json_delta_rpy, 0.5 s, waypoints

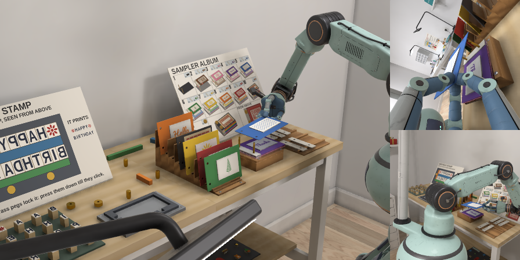R 443 3 112, -22 97 -9, -2 -10 -100, 0, tips 0 -8 146, 5 3 145, -5 3 145. Base. Camera -405 1675 821, 52 -77 -38, -82 -57 1

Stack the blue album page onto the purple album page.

{"arm": {"position": {"x": 2.5, "y": 9.0, "z": -13.6}, "grip": 0.26, "thumb": {"thumb_x": 0.0, "thumb_y": 26.7, "thumb_z": -19.5}, "index": {"index_x": -30.5, "index_y": -18.5, "index_z": -30.1}, "middle": {"middle_x": 31.5, "middle_y": -18.5, "middle_z": -31.1}}, "base": {"forward": 0.0, "left": 0.2, "turn_left": 0.0}}
